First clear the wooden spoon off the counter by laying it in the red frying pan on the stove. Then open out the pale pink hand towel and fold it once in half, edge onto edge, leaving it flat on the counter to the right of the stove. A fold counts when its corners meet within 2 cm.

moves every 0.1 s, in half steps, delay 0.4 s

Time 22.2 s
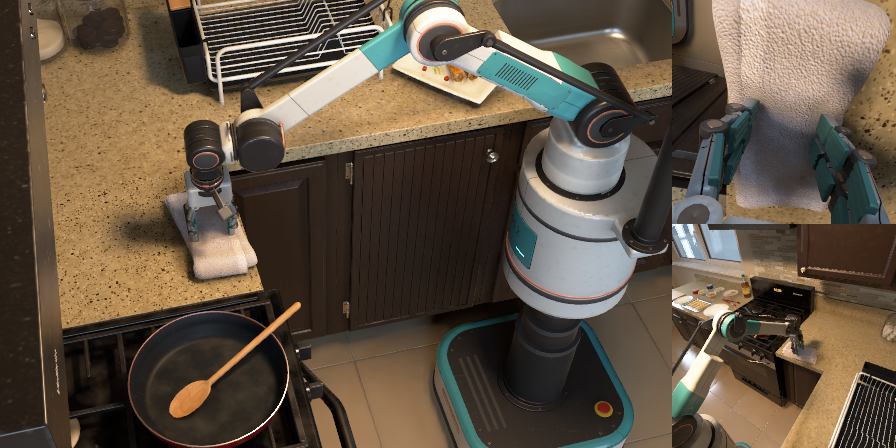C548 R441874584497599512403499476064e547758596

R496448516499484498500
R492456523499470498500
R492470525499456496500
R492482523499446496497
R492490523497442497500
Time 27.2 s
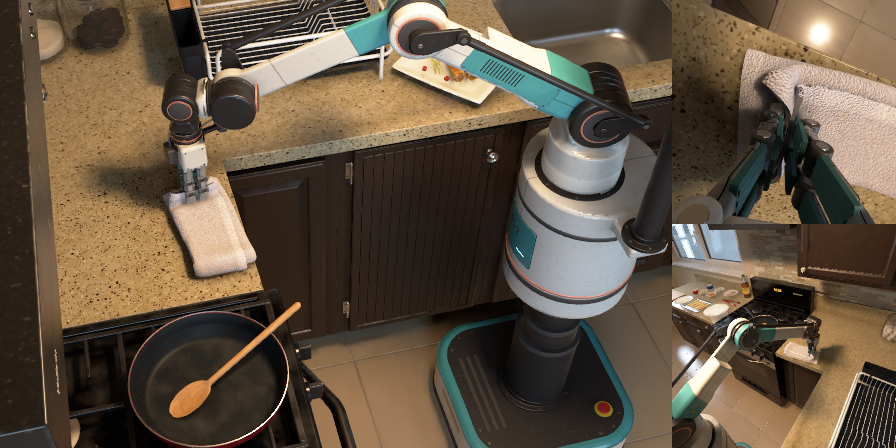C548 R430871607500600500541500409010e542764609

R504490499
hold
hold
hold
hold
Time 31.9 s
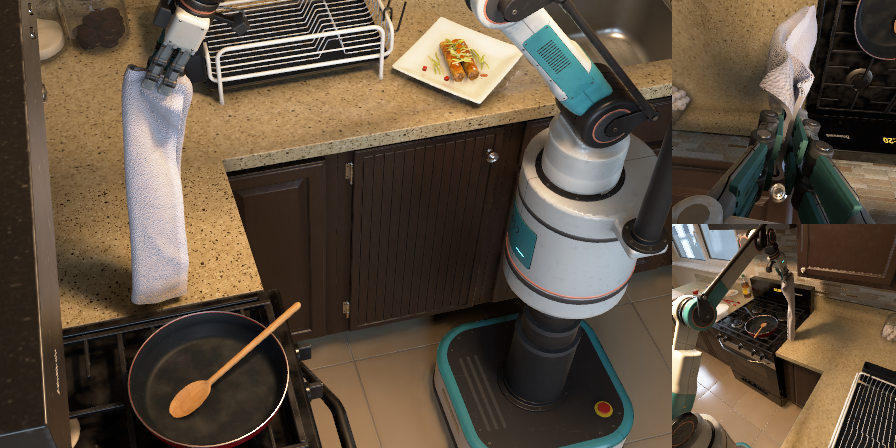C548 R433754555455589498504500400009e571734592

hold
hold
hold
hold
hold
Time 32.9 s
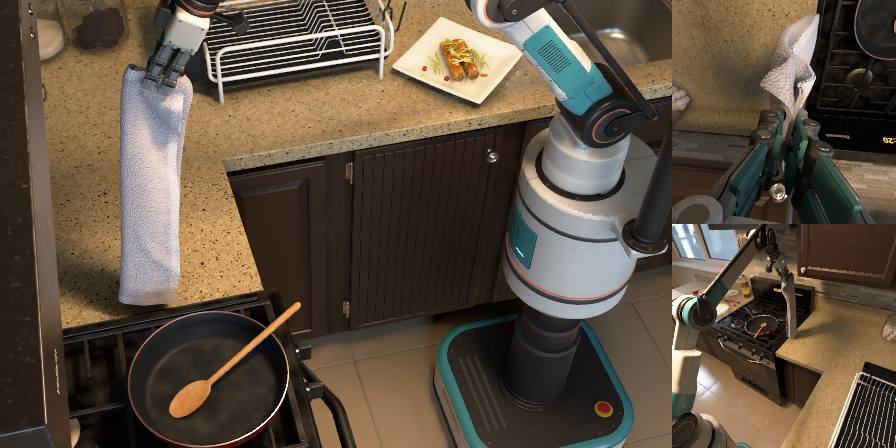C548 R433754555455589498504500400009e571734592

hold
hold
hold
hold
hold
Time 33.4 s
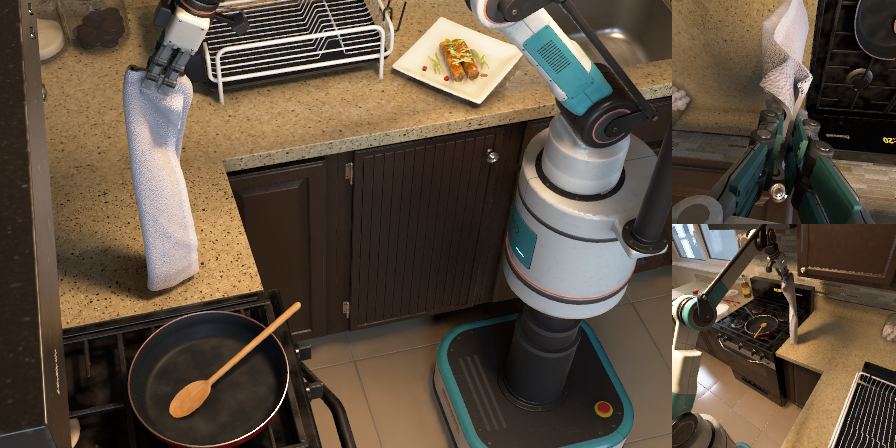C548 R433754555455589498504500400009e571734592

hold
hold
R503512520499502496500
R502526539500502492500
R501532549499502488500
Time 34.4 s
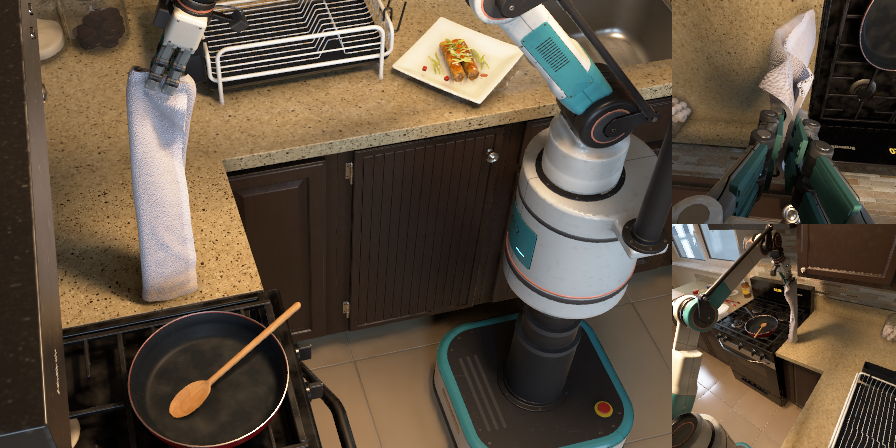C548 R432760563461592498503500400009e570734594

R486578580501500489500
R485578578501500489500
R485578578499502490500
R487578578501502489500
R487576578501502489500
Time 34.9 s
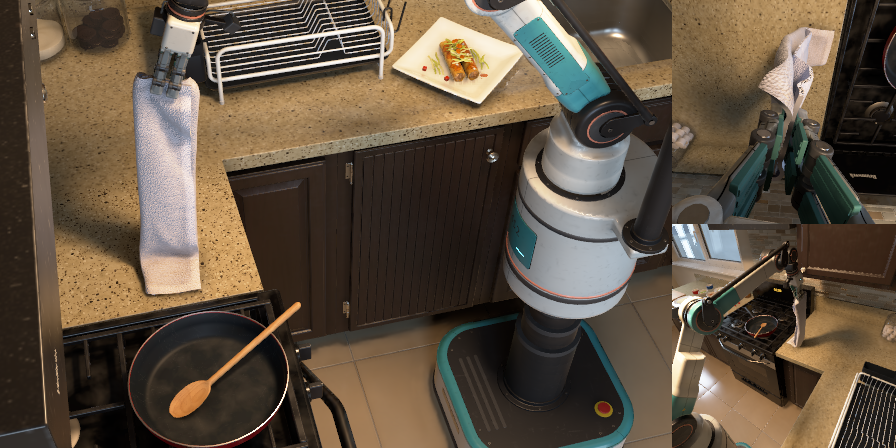C548 R429778580470595498503499400009e568734600

R487576576501502489500
R485576576499500490500
R485576576500500492500
R487576578500502494500
R489576577
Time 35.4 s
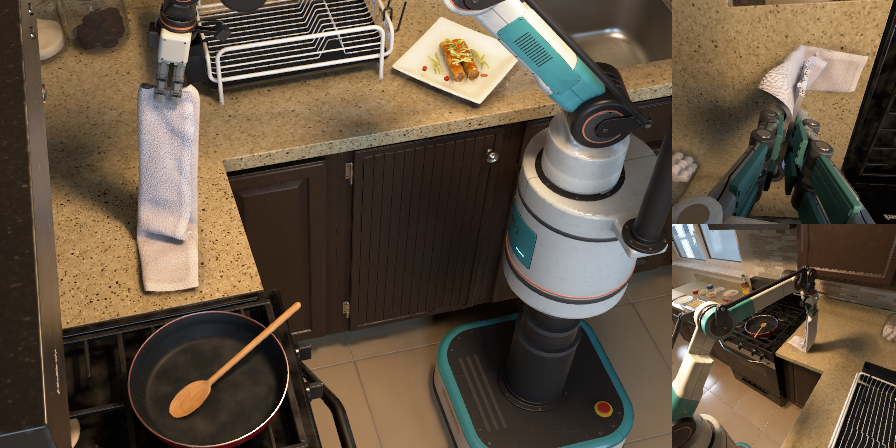C548 R425801602479598499503500400009e561739608

R489576577
R487576578
R487574578501500502500
R487574578501500504500
R489574577501502504500
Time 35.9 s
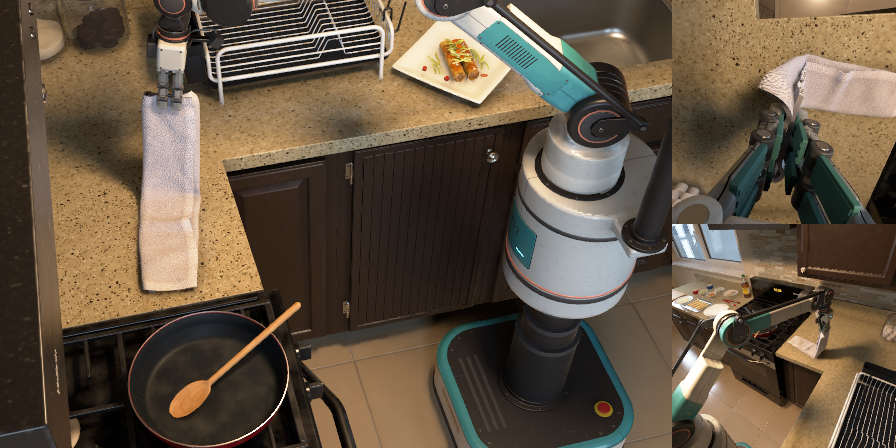C548 R421824624485599499503499400009e553748616

R489574575501502504500
R487576578501500504500
R489576577501500504500
R490572573
R491568567501502502500
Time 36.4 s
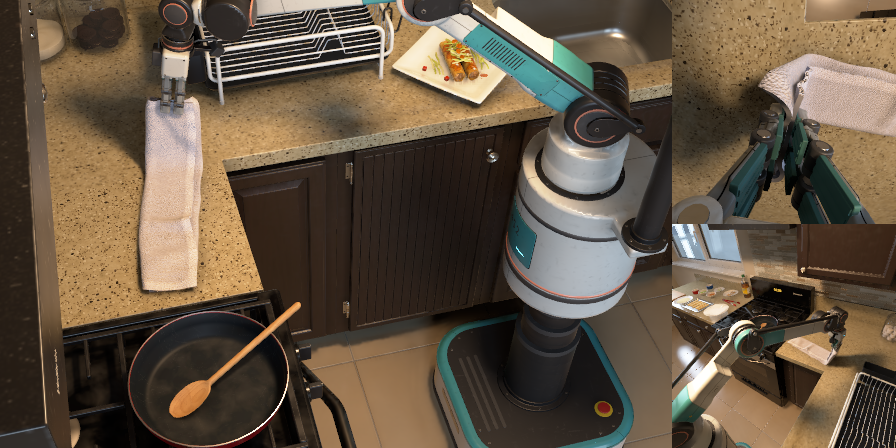C548 R417846646482598499503499400009e546758625

R493558552501502502500
R497548534
R502540522
R502534516501500502511
R503516512
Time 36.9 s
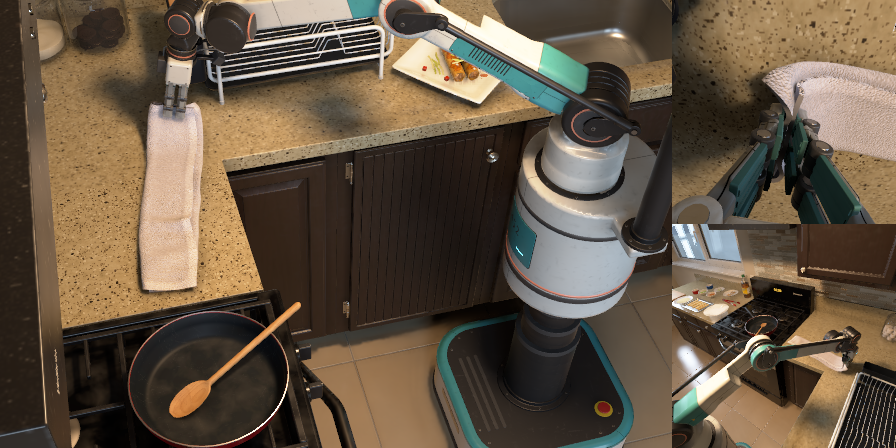C548 R413867666480598499504499400009e540773636

R502498508500502500527
R501492504
R501492504
hold
hold
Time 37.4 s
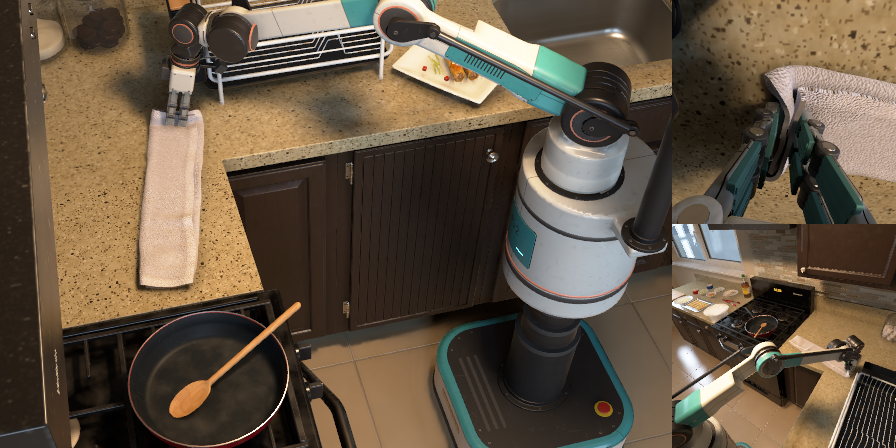C548 R413876672479598499504499400026e538781639

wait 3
R503494495
hold
R503496495
R503496497
hold
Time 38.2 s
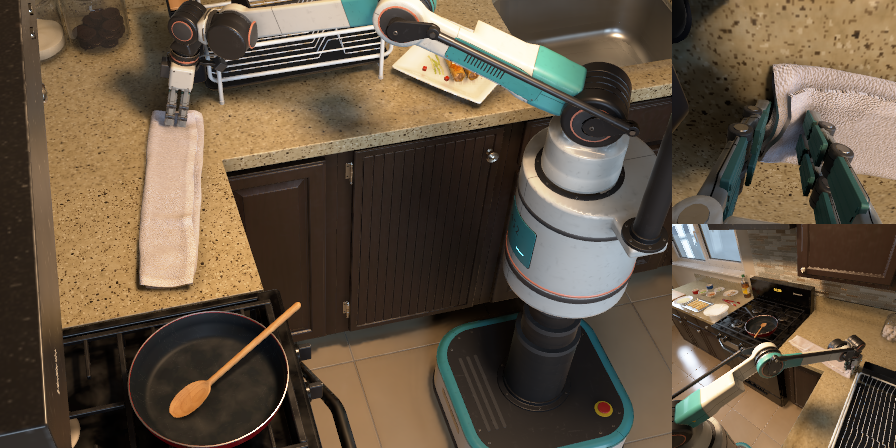C548 R413875672479598499503499400037e538781640

hold
R505480497
R511454495
R517432477502496499500
R522422449504492499497
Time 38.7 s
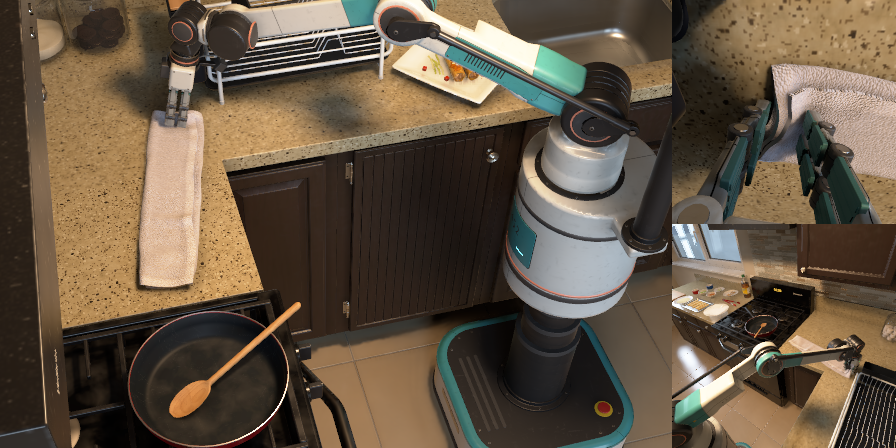C548 R413875672479598499503499400036e538781640

R521434416504486499500
R520460394504480499500
R515480384506476498500
R514484380505476497500
R516486380505478497500
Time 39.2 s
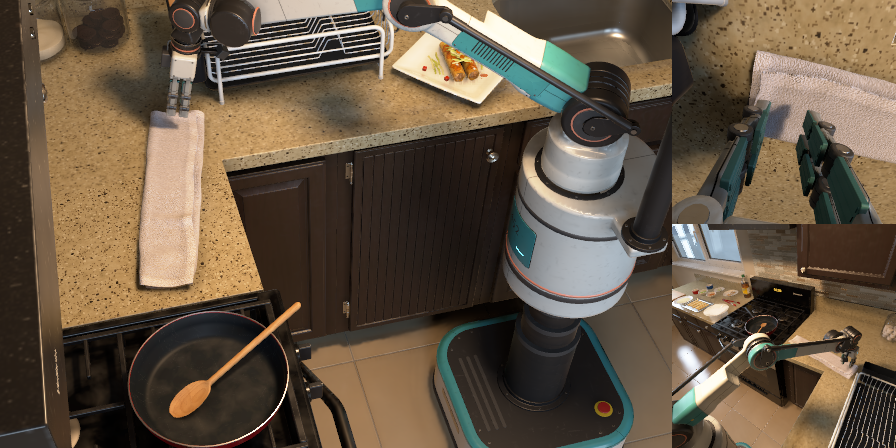C548 R416861664480598500507501400034e542770636

R518488379503478497497
R518492379504476499500
R516498380504476499500
R514502380501478498500
R514508380497478497500
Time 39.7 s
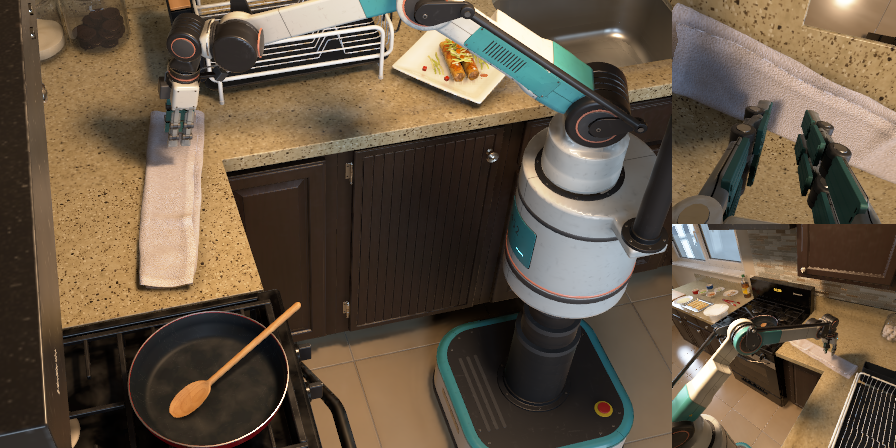C548 R420856632482598500528506404031e546758622

R516514380495476497500
R517518382496476499500
R517520384496478499500
R515522384493478498500
R516524388493478498500
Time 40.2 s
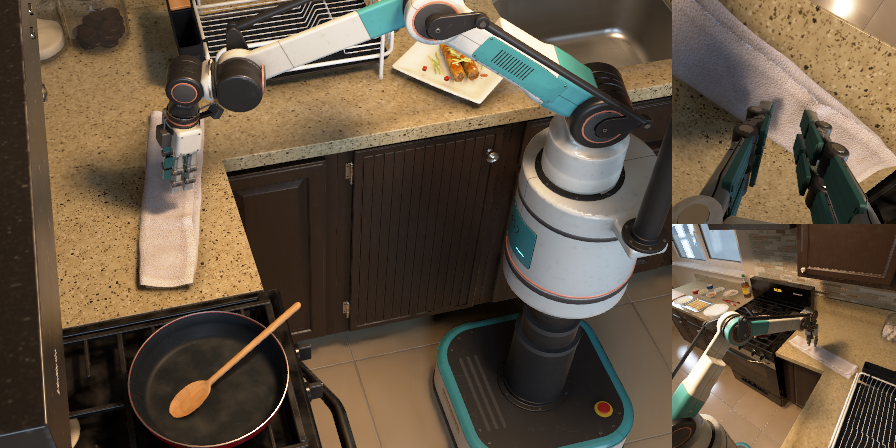C548 R423858599484599498549506413031e548755608

R516522395495480497500
R512518412496482499500
R508512438498488501500
R506504467498494501500
R503498489
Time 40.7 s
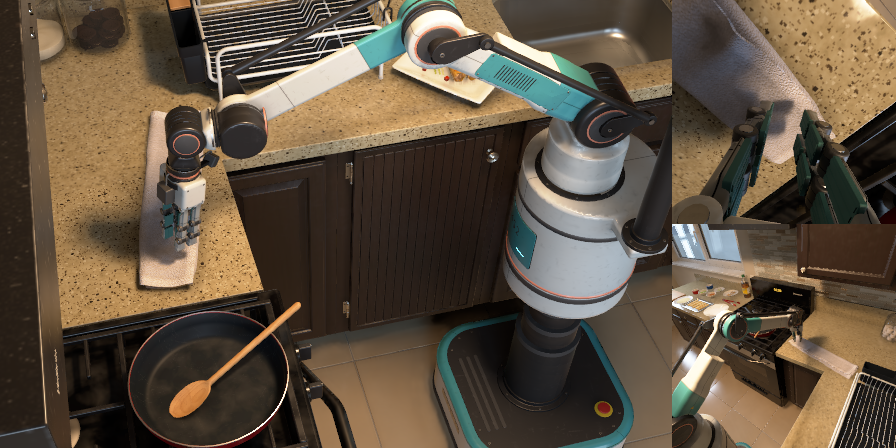C548 R427865566487599491567502425031e546759596

hold
hold
hold
hold
R501498504
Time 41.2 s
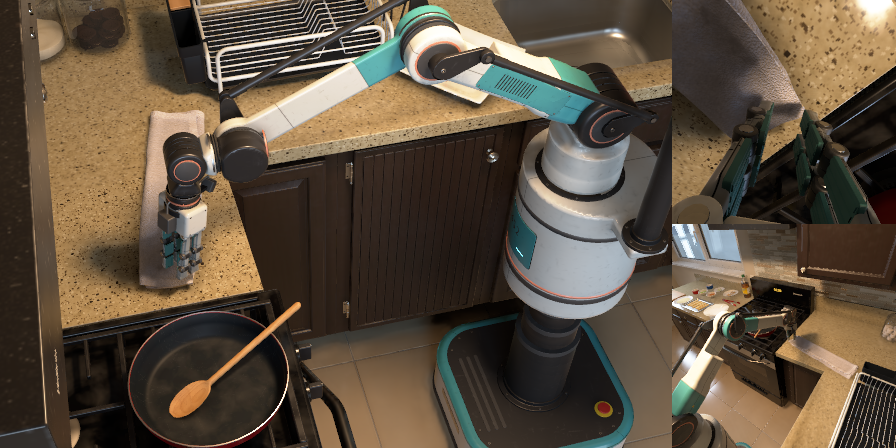C548 R429867554488599488572501431031e546762590

R500498506
hold
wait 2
R509508487
R514518476498500501500
R514526474496502501500
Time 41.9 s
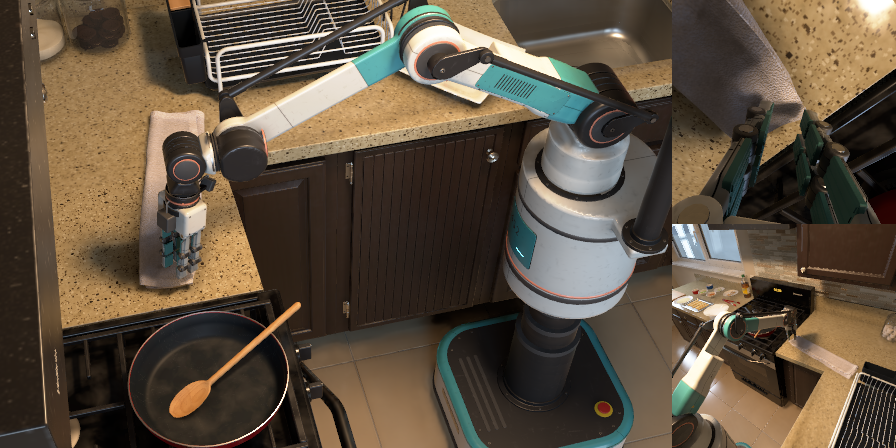C548 R428867555488599488572501431031e545762590

R512530482
R508530492
R503526497500500500496
R501514502
R499504502500500500492
R499504502
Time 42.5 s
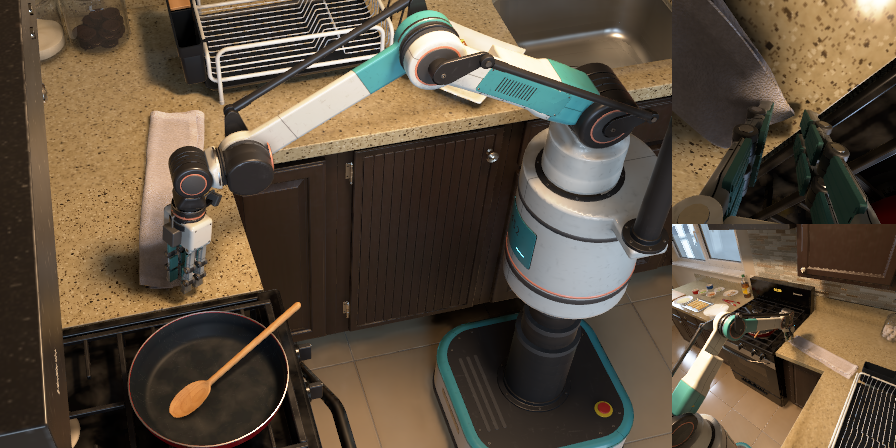C548 R431873549487598486571500430031e545764588

R499502502498500501496
R499502502
R499502502498500501491
R499502502498500501491
hold
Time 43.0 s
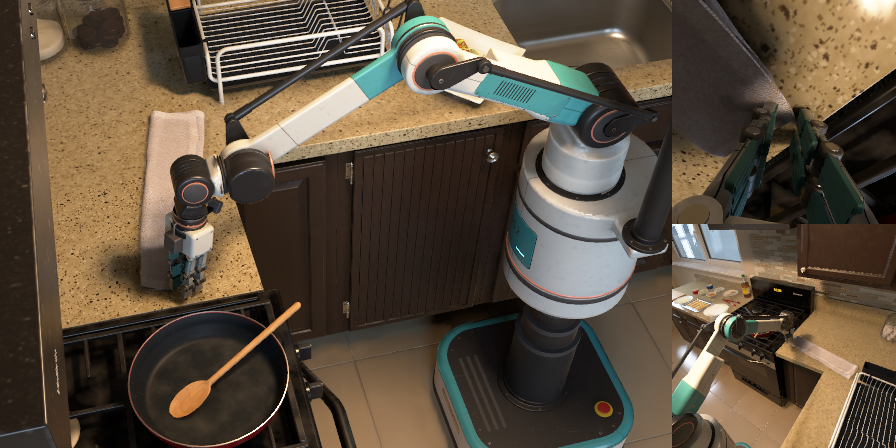C548 R431877549487598487571500430022e544766587

R502500501499500498495
hold
R500500500498500501500
R500496500
R496480501
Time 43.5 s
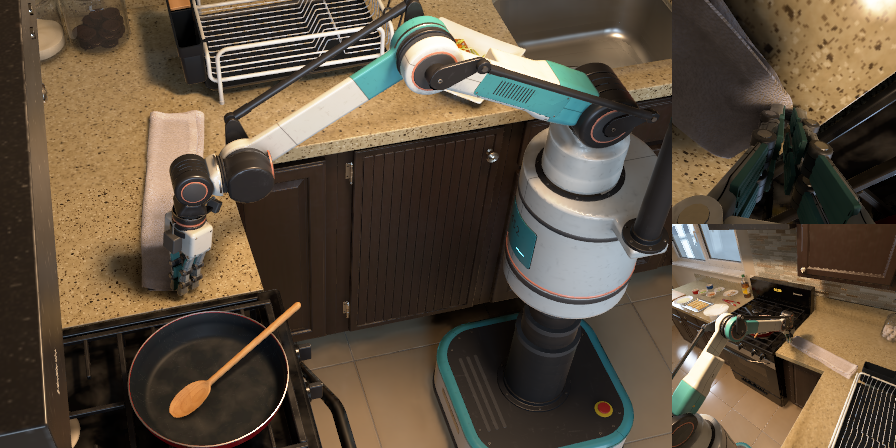C548 R430877550487598487571500430008e544766587

R490462501
R488454501
R488458503
R495474503
hold
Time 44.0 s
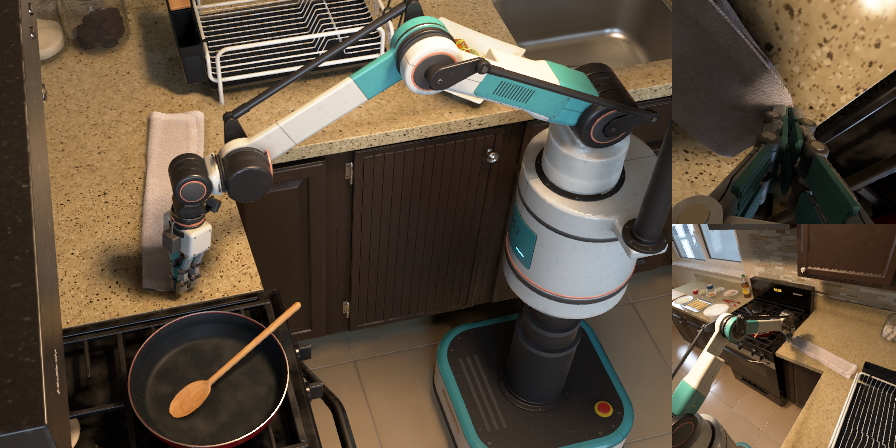C548 R430876550487598487571500430003e544766588

hold
hold
hold
R480490495506484507500
R458484488510468514500
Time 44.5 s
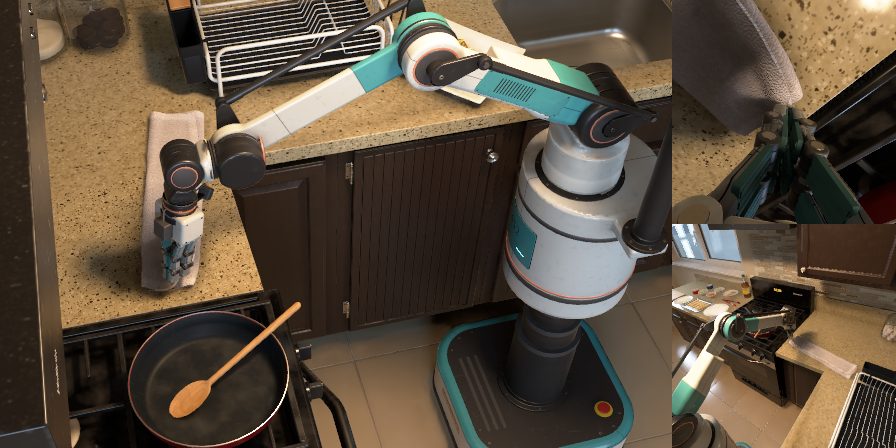C548 R427868550487598486571500430003e545764588

R440482483515458519500
R431482483517452525500
R432488485516450529500
R435496490514450531500
R438502493515452535500
R439508495514452536500
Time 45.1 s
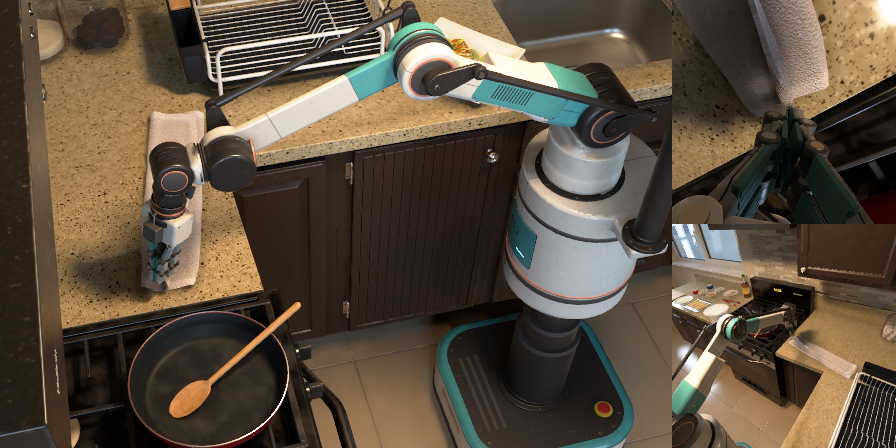C548 R419866548482598490584510446003e542770586

R441514497512452536500
R440518499512454538500
R442522501515460540500
R444526500517468541500
R451526501514474536500
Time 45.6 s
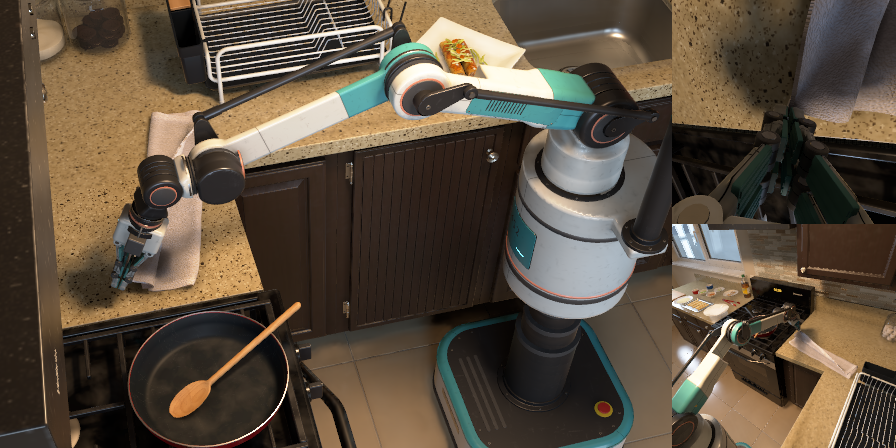C548 R400866544459591491591541492003e539778584

R463520501512478528500
R480510503507488517500
hold
R502496501
hold
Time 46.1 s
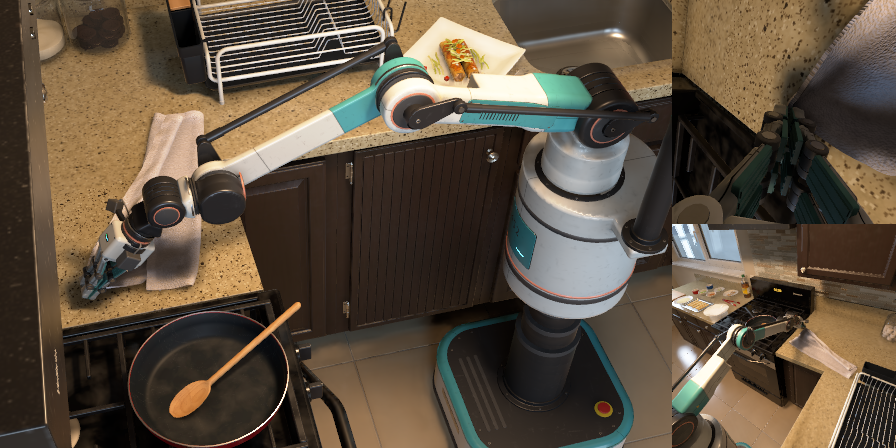C548 R384873544435574484569567528003e536787585

hold
R496506499499498504500
R493514496498498509513
R495504497498500507500
R500490500499500502525
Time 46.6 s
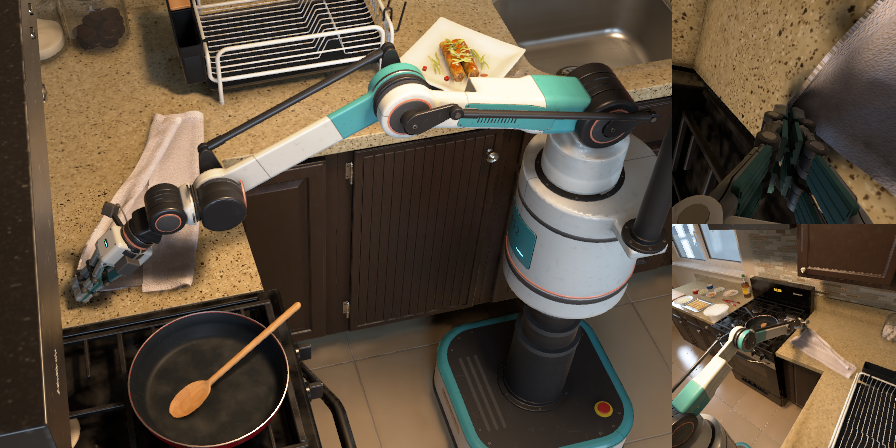C548 R382875544431570482562570534003e535790585

R502482501
R502484501
R502490501
R501494502
hold
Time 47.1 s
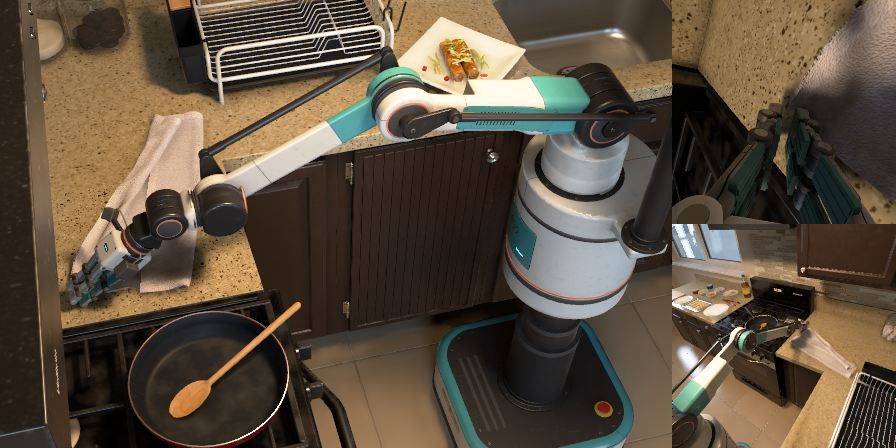C548 R380876543428567481559573534023e534791585

hold
R507468504
R515440510498502501500
R523426531495510495500
R523428556489522488503
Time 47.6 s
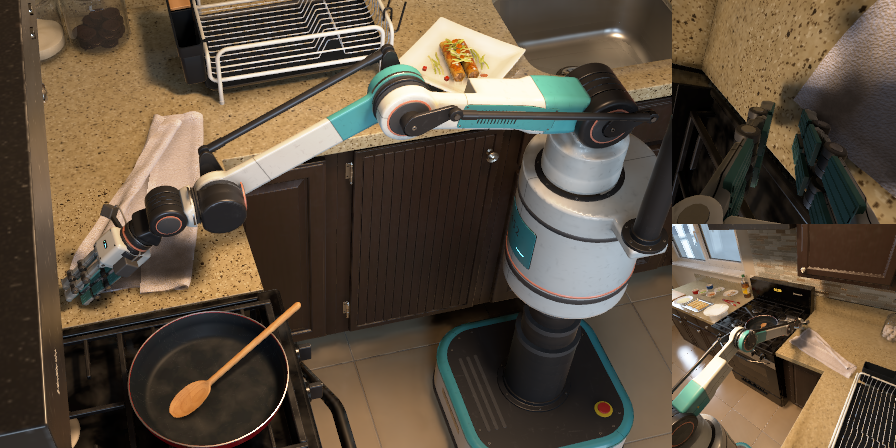C548 R380875543428567481559573534028e535790585

R522448583483536482500
R522470600477546477500
R523480610475550476500
R524484614474552474500
R526484613474554474500
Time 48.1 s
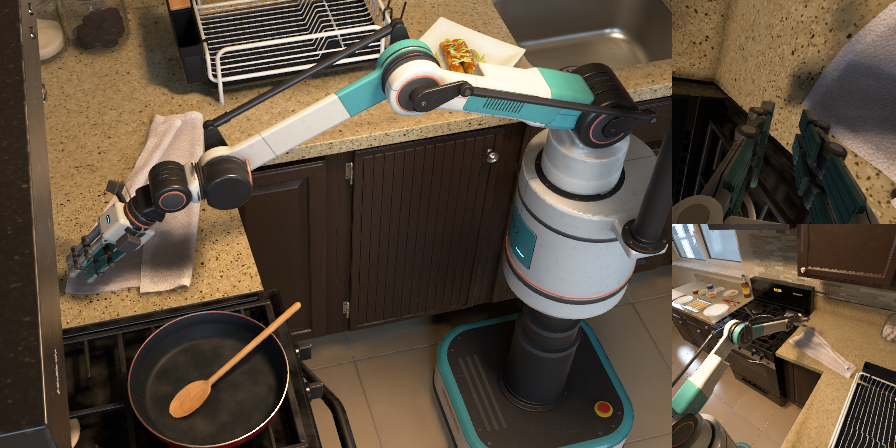C548 R384861549429569484565572525028e539776588

R525486611474554474503
R523490612474552474500
R522494614474552474500
R522498614475552478500
R524500614477554483500
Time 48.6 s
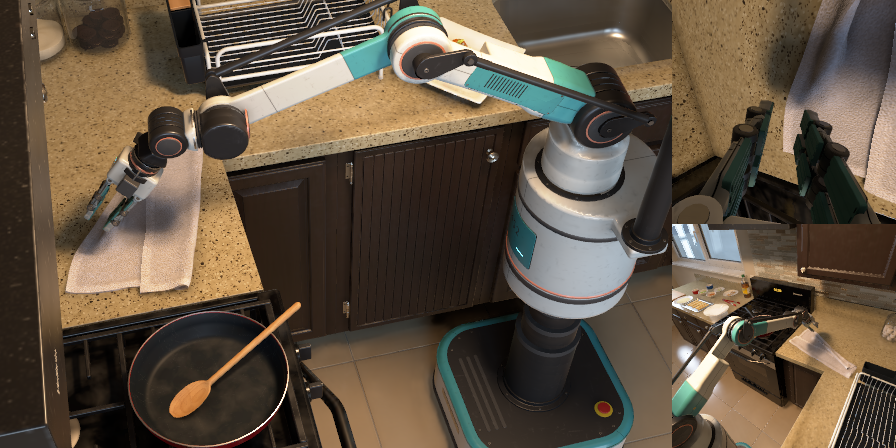C548 R390855579443582497580555474031e541767598

R522504616480558493500
R521508619483560498500
R521514619486560502500
R520518617484562502500
R520520617484562502500
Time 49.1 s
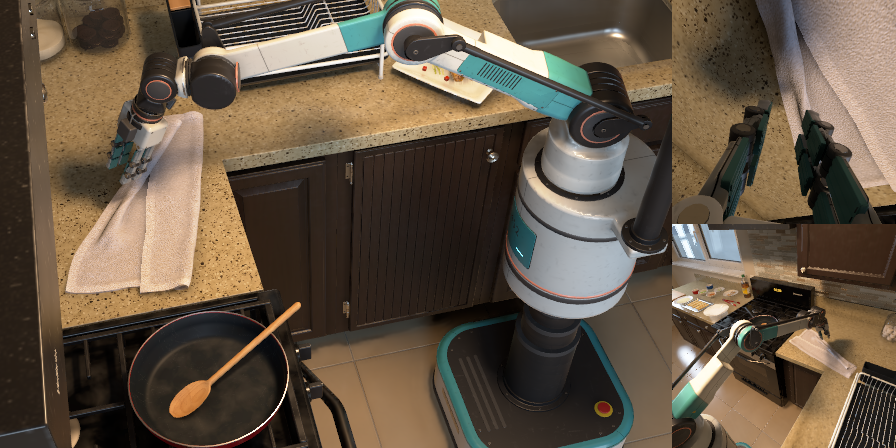C548 R397854610461592500563526427034e540768611

R520520617485560500500
R520520615485558500500
R518518607486556502500
R515514581490544503500
R512508553494528502500
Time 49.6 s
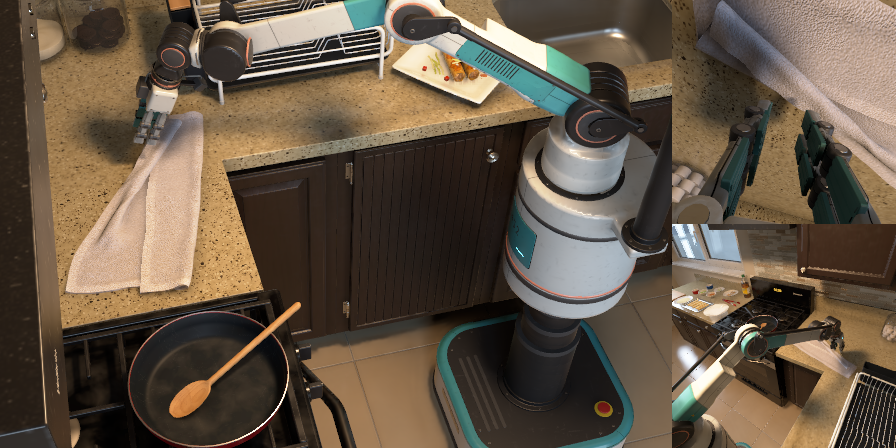C548 R402859643462592507510512401034e541767624

R507500525496514501500
hold
hold
R503496497
hold
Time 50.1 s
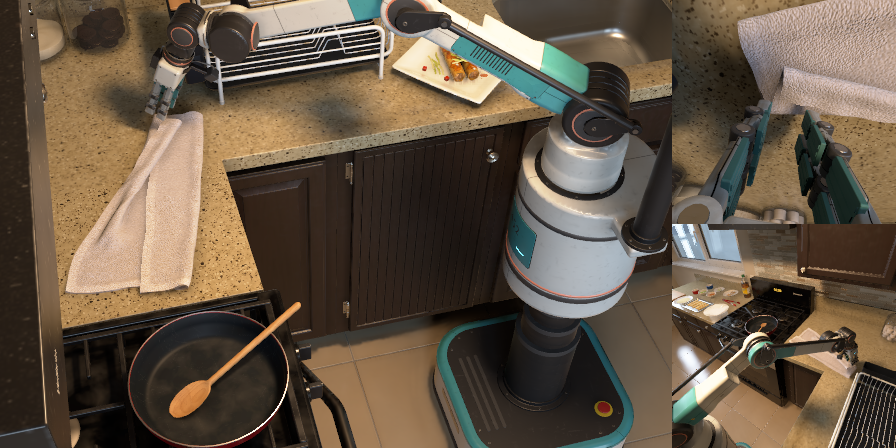C548 R406865668466593512466500406034e541771634

hold
R503496497
R503496495
R503496495
hold
hold
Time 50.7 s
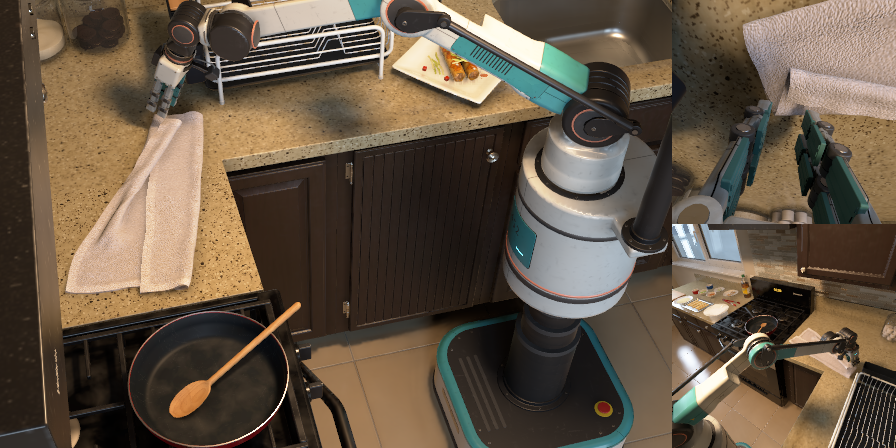C548 R406865669466593512465499406034e541771634

R503504495501488498500
R501514489501478498500
R501522489500480500500
R502526493500488500500
R503526497500494500500
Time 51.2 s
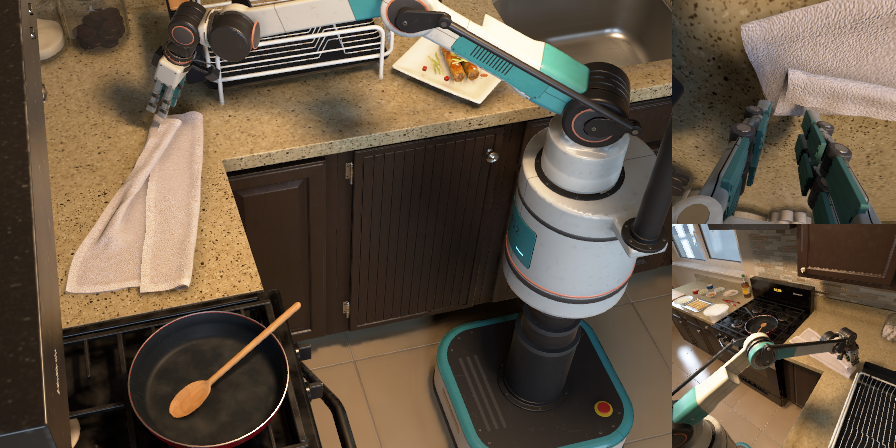C548 R406865669466593512466500406034e541771634

R501524498500498500494
R501512498
R503502495500500500489
R503498495
R503496495500500500495
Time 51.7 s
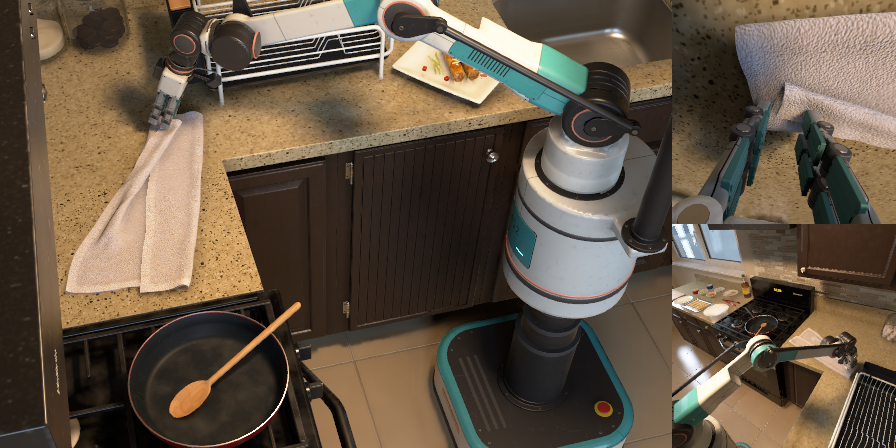C548 R406873667465594508478500402034e539774635

R500496494
R501496496500500500491
R501498498500500500491
hold
hold
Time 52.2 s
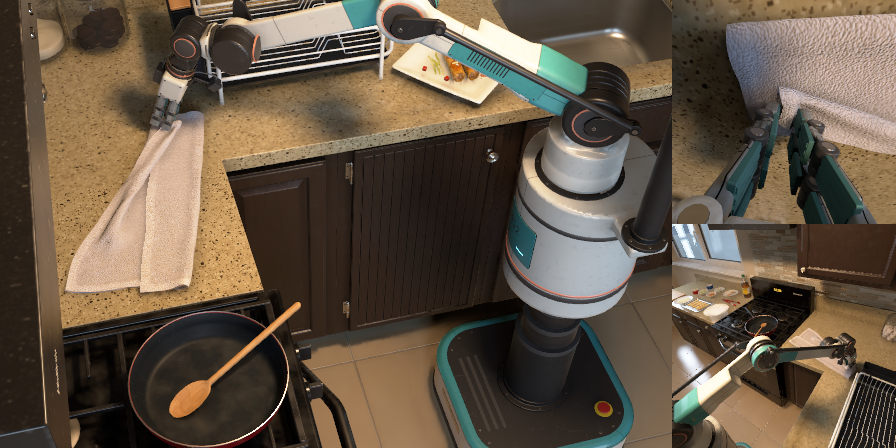C548 R406874666466594508479500402018e539775635

hold
hold
hold
hold
hold
hold
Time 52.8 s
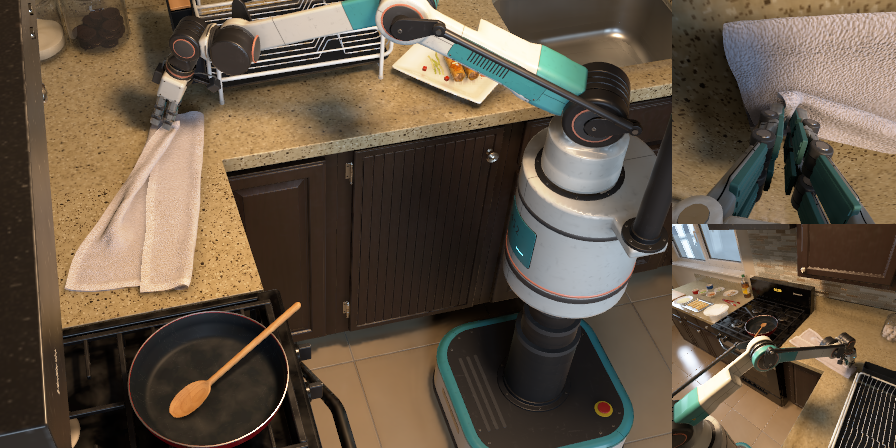C548 R406874666466594507479500402009e539776634

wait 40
R501494498
R496480499
R489466499
R489462499
R491466498
R496478499
hold
R502496499
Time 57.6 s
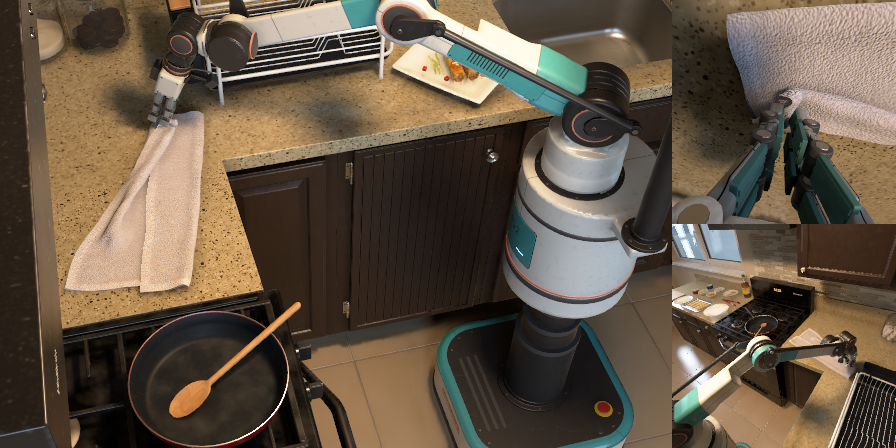C548 R404871666466594507479500402009e539776634

hold
hold
R482500511507494511500
R459504523514486521500
R440512522520480530500
R431518514522478536500
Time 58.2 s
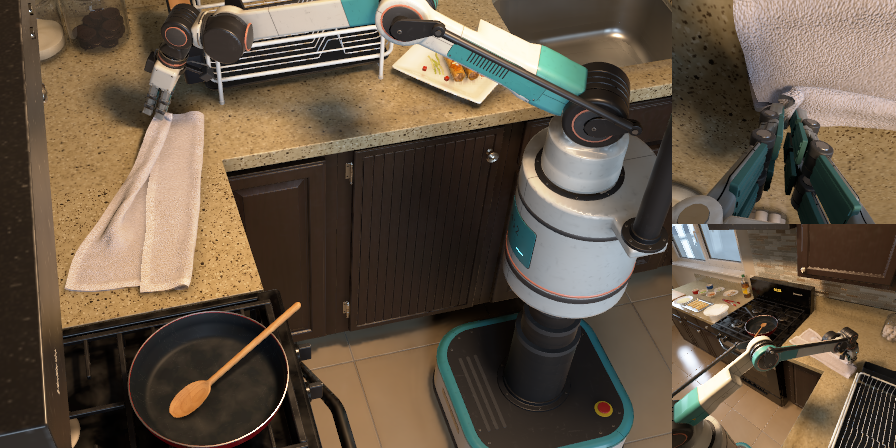C548 R403867666466594507479500402009e538776634

R441520503518482530500
R457518501514488523500
R479508499508494514500
R496500499
hold
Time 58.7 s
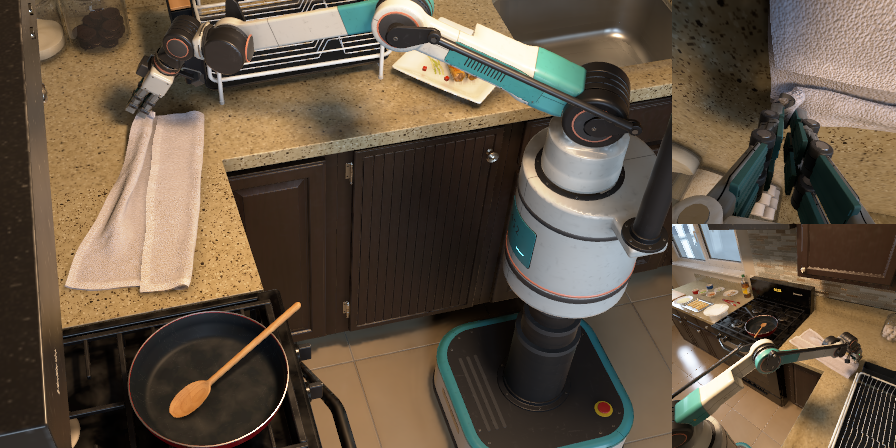C548 R390870670446583513491510401009e537782635

hold
R485500498501504510500
R468504496499506521500
R461506494498506525500
R466504497498504525507
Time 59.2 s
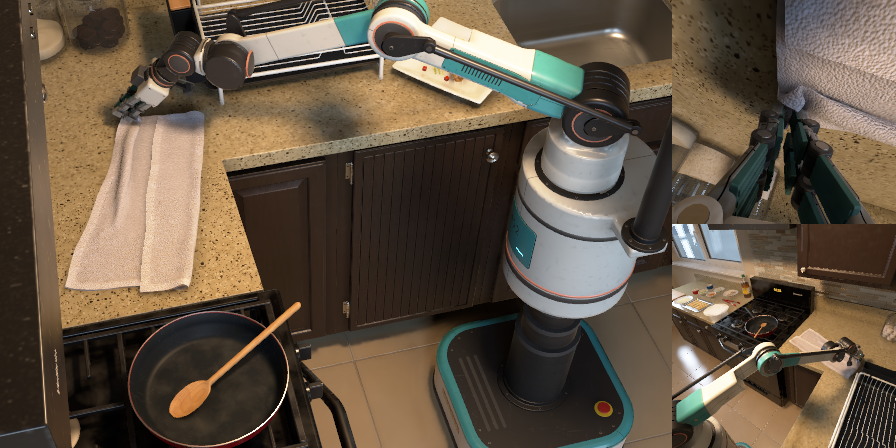C548 R384873671437576515495516401009e535786635

R482498496500502515500
R498492499500502506519
R501490498
R501490498500500500500
hold
